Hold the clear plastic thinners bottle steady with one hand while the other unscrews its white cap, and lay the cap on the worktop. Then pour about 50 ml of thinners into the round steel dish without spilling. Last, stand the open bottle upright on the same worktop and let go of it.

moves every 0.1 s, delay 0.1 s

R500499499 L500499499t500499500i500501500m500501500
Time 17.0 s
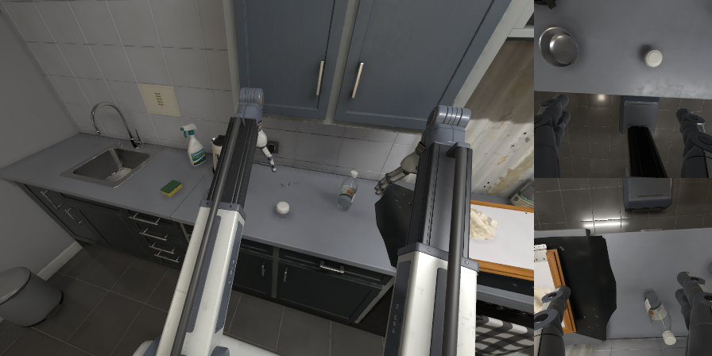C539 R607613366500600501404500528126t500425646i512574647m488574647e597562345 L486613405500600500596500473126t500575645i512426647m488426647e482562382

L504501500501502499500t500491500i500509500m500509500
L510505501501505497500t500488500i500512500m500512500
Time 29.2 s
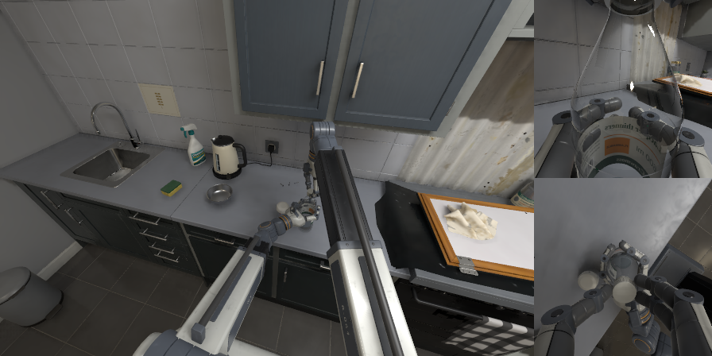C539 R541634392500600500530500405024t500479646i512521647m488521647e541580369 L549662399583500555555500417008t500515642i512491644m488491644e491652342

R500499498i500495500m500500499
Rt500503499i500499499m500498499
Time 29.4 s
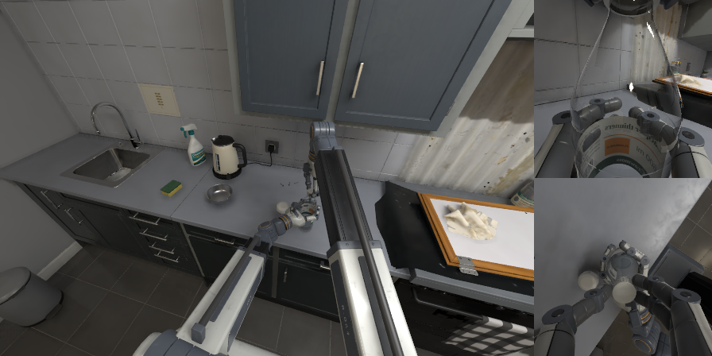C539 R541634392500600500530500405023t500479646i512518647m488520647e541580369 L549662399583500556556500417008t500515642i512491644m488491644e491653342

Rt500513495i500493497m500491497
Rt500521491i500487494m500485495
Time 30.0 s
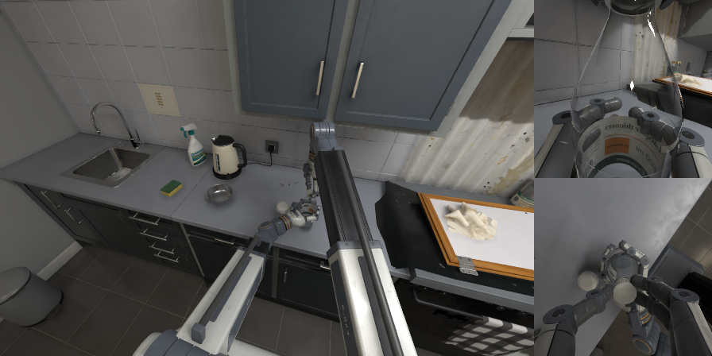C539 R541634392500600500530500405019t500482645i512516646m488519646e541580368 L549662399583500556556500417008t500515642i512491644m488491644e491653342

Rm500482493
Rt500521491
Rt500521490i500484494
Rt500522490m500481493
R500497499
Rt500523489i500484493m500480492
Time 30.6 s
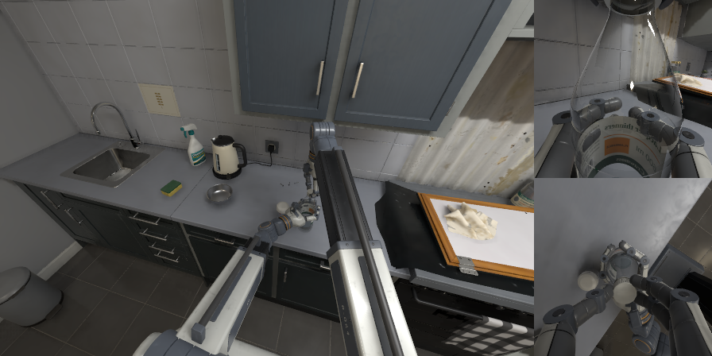C539 R541634392500600500530500405019t500482645i512516646m488519646e541580368 L549662399583500556556500417008t500515642i512491644m488491644e491652342

Ri500483493
Rt500524489
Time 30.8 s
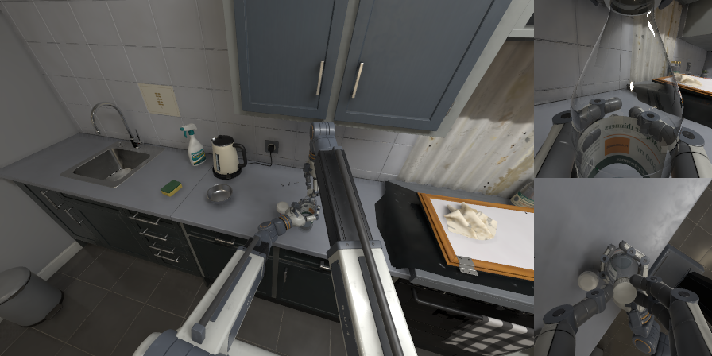C539 R541634392500600500530500405018t500482645i512516646m488518646e541580369 L549662399583500556556500417008t500515642i512491644m488491644e491652342

Rt500524488i500482493m500479491
R500498499500499500500t500525488
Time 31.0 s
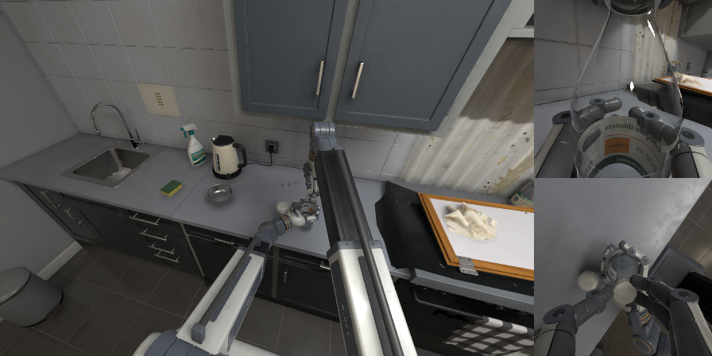C539 R541634392500600500530500405018t500482645i512516646m488518646e541580369 L549662399583500556556500417008t500515642i512491644m488491644e491652342

R500498499500497500500m500478491
R500497499500495500500t500525487i500482492
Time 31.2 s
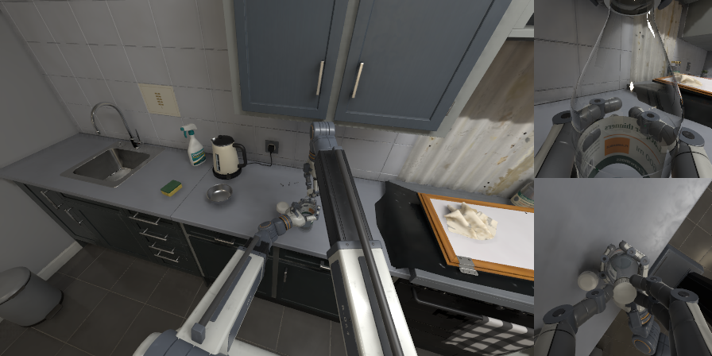C539 R541634392500600499531499405018t500482645i512516646m488518646e541580369 L549662399583500556556500417008t500515642i512491644m488491644e491652342

R500497498500494500500
R500497498500494500500
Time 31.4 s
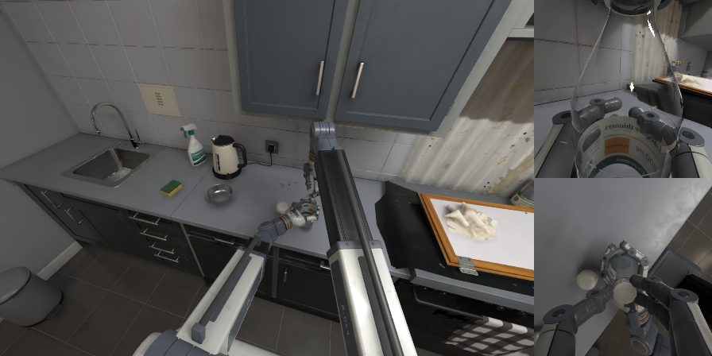C539 R541634392500600499534499406018t500482645i512516646m488518646e541580369 L549662399583500556556500417008t500515642i512491644m488491644e491652342

R500498499500493500500
R499498499501493500500
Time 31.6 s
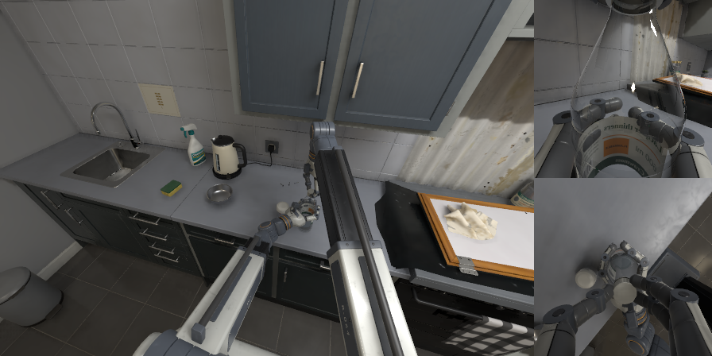C539 R541634392500600499538499408018t500482645i512516646m488518646e541580369 L549662399583500556556500417007t500515642i512491644m488491644e491652342

R499498499501492500500
R500497499500491500500
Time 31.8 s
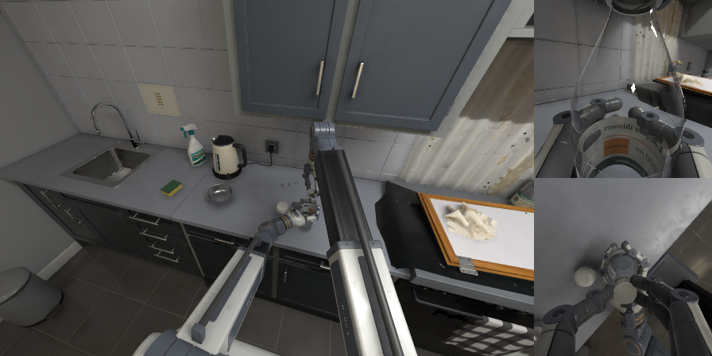C539 R541634392500600500543500410018t500482645i512516646m488518646e541580369 L549662399583500556556500417007t500515642i512491644m488491644e491652342

R500497499500490500500
R500498499500489500500
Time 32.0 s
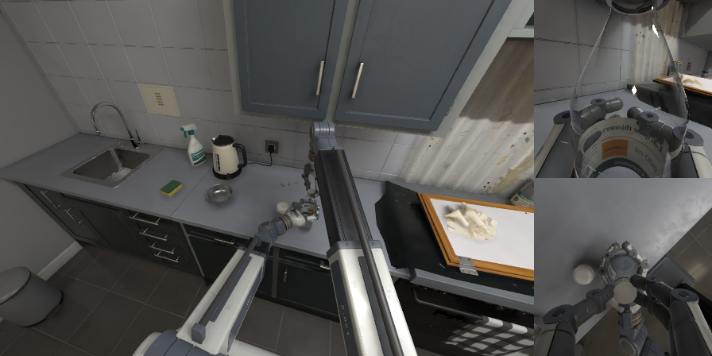C539 R541634392500600499548499412018t500482645i512516646m488518646e541580369 L549662399583500556556500417004t500513641i512492643m488492643e491652342

R499498499500488500500 Lt500489496
R499498499500486500500
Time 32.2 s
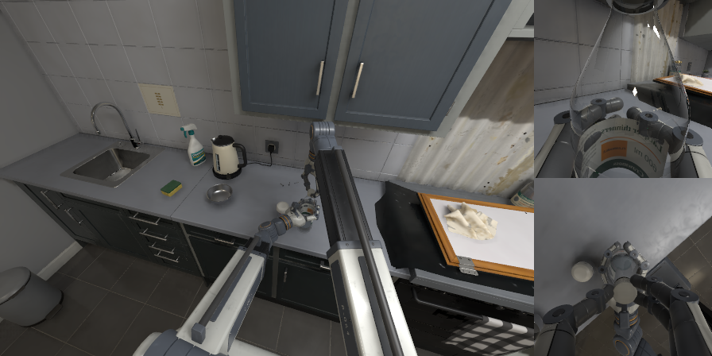C539 R541634392500600499555499416018t500482645i512516646m488518646e541580369 L549662399583500556556500417003t500513641i512492643m488492643e491652342

R500498499500483500500
R500498499500480500500
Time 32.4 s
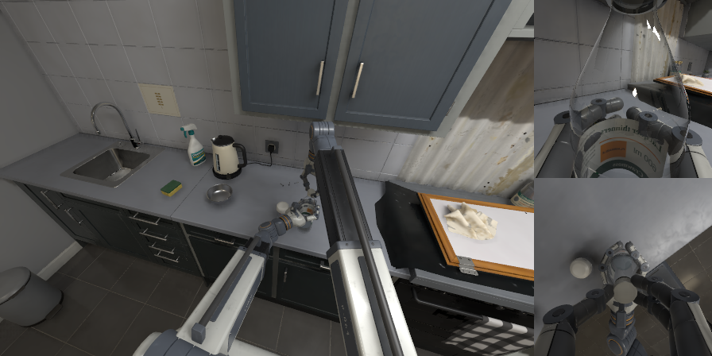C539 R541634392500600499563499422019t500482645i512518646m488518646e541580369 L549662399583500556556500417003t500513642i512492643m488492643e491652342

R500498499500477500500t500525488i500479491
R499498499501473500500
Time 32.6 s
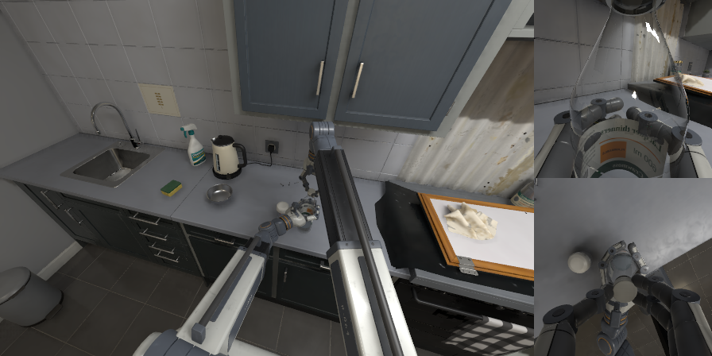C539 R541634392500600499573499432018t500482645i512518646m488517646e541580369 L549662399583500556556500417003t500513642i512492643m488493643e491652342

R499497499500469501500
R499497499500473501500
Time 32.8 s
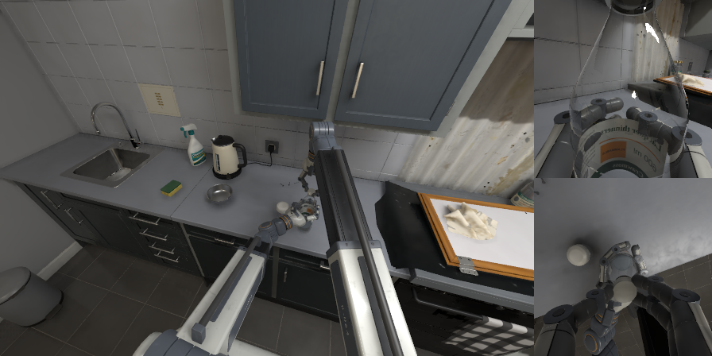C539 R541634392501600500585499447018t500482645i512518646m488517646e540580369 L549662399583500556556500417003t500513642i512492643m488493643e491652342

R500498499500485500500
Rt500522490i500480492m500481492
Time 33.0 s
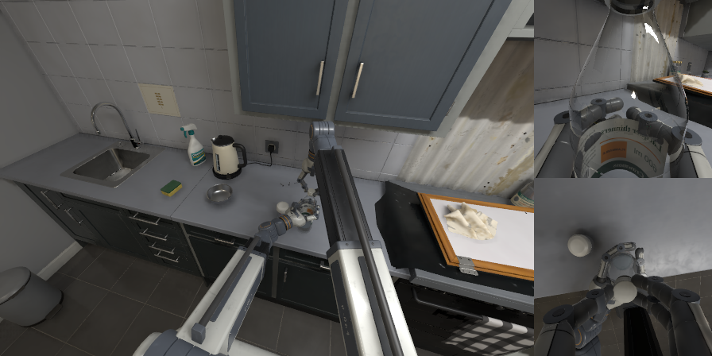C539 R541634392500600499593500463018t500482645i512518646m488517646e541580369 L549662399583500556556499417003t500513642i512492643m488493643e491652342

R500498499t500517493i500484494m500485494
hold
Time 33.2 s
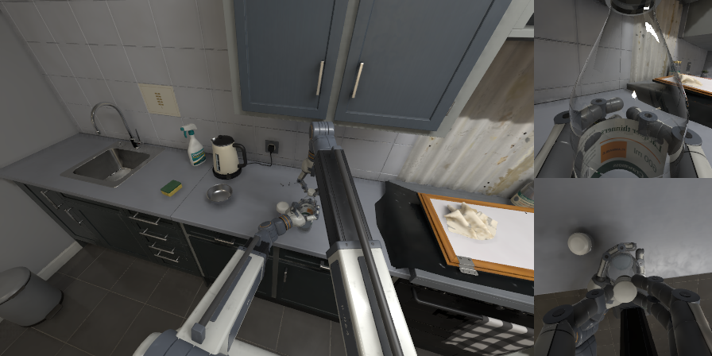C539 R541634392500600499593499464019t500482645i512518646m488517646e540580369 L549662399583500556556499417003t500513642i512492643m488493643e491652342

R500498499500493500500t500515494i500487495m500487495 Lt500491497i500505498m500504499
R500498499500480500500t500513495i500488496m500489496 Lt500493498i500504499m500502500
